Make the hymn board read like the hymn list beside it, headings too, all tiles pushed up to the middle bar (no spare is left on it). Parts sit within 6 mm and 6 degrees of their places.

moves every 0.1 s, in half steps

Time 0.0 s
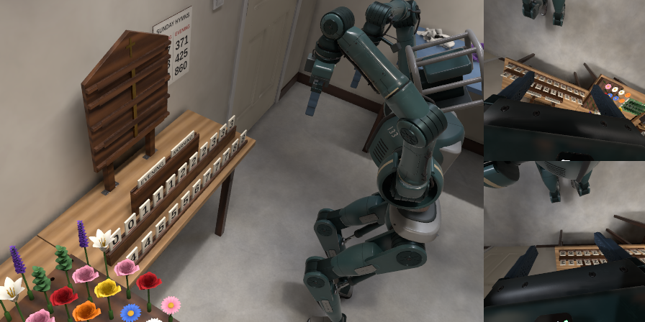C543 R617675550500600500471500404110e662639607 L567653476499600500471500404110e621635439

hold
R500496500 L500496500
R500486500e500486500 L500486500e500486500
R500472500e500470500 L500472500e500470498
R500460500e500460500 L500460500e500460500
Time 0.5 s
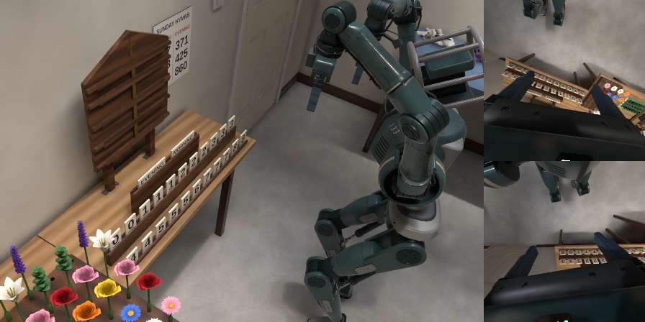C543 R617671550500600500471500404110e662636607 L567649476499600500471500404110e621632439

R500452500e500458498 L500450500e499458504
R500448500e500456498 L500448500e502454510
R500454500e500458498 L500456500e501456504
R500460500e500460500 L500460500e500460498
R500462500e500460500 L500462500e500460498
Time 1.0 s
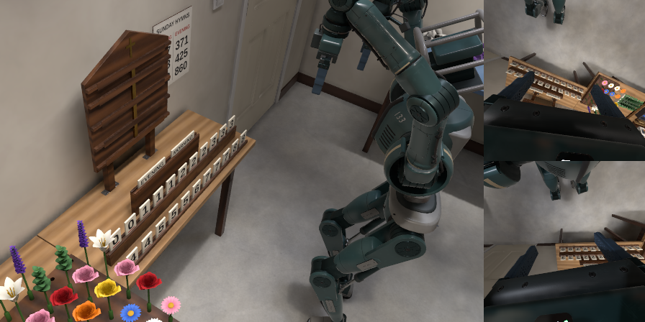C543 R617658550500600500471500404110e662624606 L567636476499600500471500404110e621620440

R500462500e500460500 L500462500e500460498
R500458500e500460500 L500458500e500458502
R500458500e500460500 L500458500e500458502
R500462500e500460500 L500460500e500460498
R500462500e500460500 L500462500e500460498
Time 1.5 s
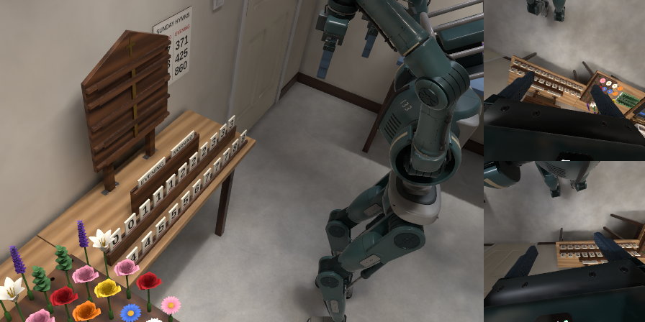C543 R617647550500600500471500404110e662613607 L567625476499600500471500404110e621609440

R500462500e500460500 L500464500e497462497
R500470500e501462504 L500470500e500462492
R500486500e501474504 L500484500e501474494
L500496500
hold
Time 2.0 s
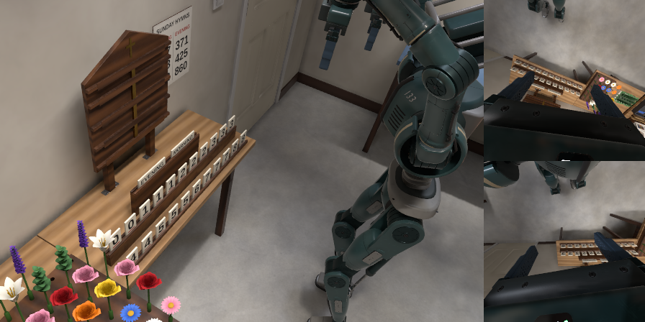C543 R617642550500600500471500404110e662605607 L567620476499600500471500404110e621601439

hold
hold
hold
B501501500
B504504499
B508508497
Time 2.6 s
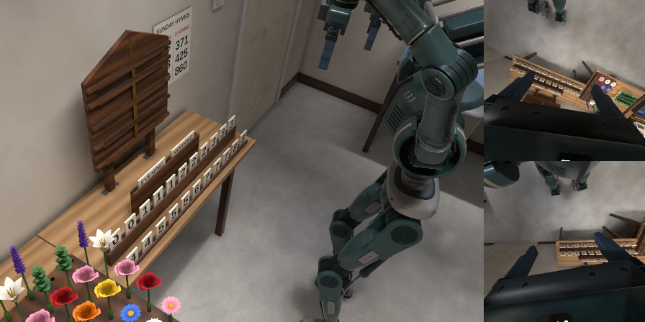C543 R616642550500600500471500404110e661606607 L567620476499600500471500404110e620601438

B513512495
B517516494
B521519494
B524522493
B528525491
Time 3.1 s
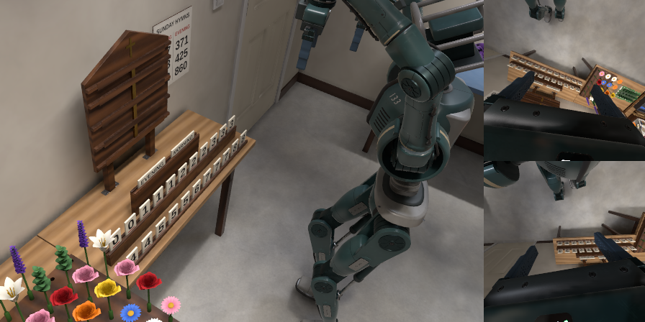C543 R603642545500600500469500405110e651606601 L552620472499600500469500405110e607601434

B531528490
B533531489
B535533488
B537534488
B539535487
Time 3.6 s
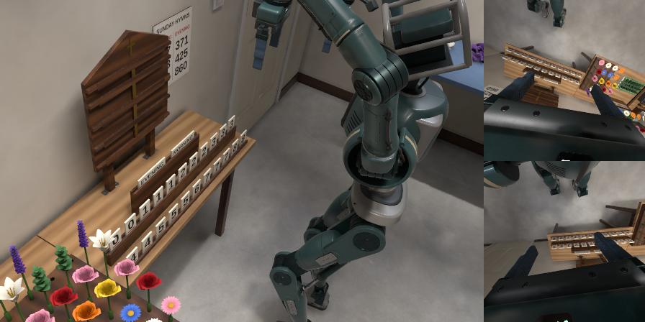C543 R583642537500600500465500406110e632606592 L529620467499600500465500406110e581601426

B541537487
B541538487
B541538487
B541537486
B541536486
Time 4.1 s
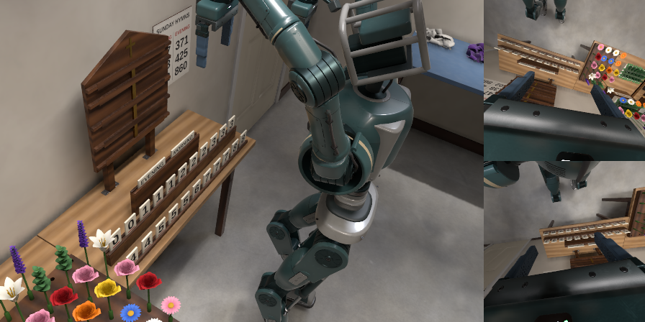C543 R554642529500600500460500408110e609606581 L496620462499600500460500408110e549601419

B539536487
B538535488
B536533489
B534531489
B531528490
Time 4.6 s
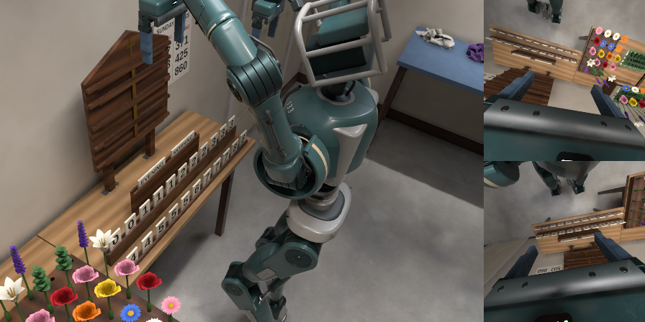C543 R531642523500600500456500410110e587606573 L470620459499600500456500410110e519601413

B528526491
B524523492
B521519493
B517516494
B513512495
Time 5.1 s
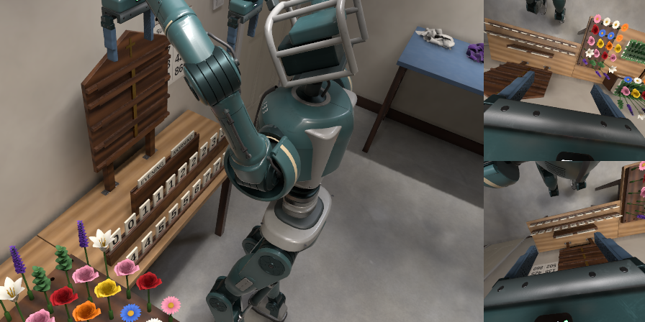C543 R517642521500600500453500411110e573606568 L455620458500600500453500412110e501601411

B509509497
B505505499
hold
hold
hold
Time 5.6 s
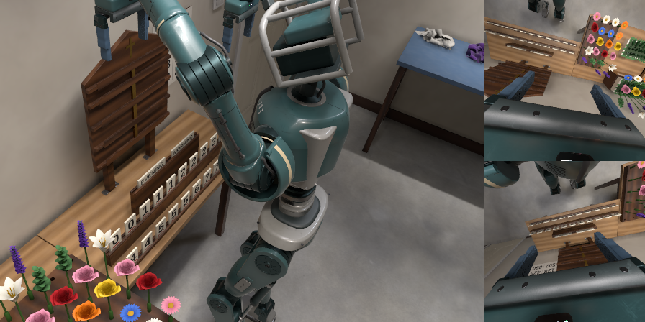C543 R515642520500600500453500412110e570606567 L452620458499600500453500412110e497601410

hold
hold
hold
hold
R493520506496508499460 L498522502501492496460e487508488
